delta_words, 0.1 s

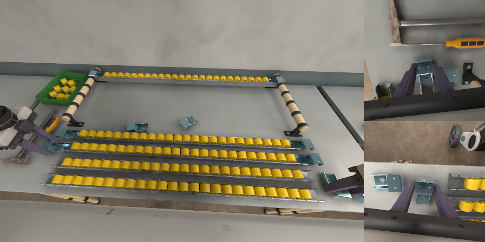R 505 504 87, 0 100 0, -99 0 16, 50. L -511 505 240, 2 100 1, -4 -1 100, 40. Base. Head 3 54. Camera 524, 0 81 58, 100 0 0

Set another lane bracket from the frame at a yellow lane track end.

R right 0 L right 10 down 1 away 6 tipnear 1 cw 5 close 40 B500500500 E501500
